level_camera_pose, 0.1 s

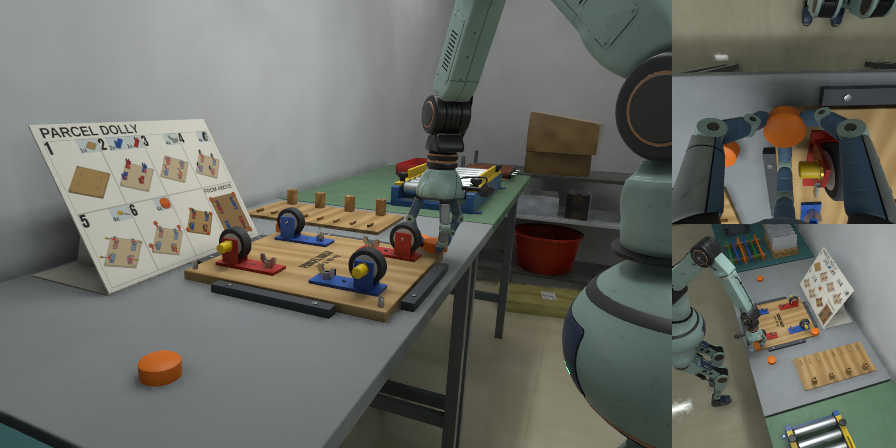R 208 273 972, -1 100 -2, -84 -2 -55, 39, tips 0 -27 145, 24 15 146, -23 15 145. Base. Camera 1114, 1 24 97, 100 -2 0
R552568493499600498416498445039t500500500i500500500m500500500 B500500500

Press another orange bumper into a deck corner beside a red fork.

R552569493499600498416498445024t500534479i457474464m543476465
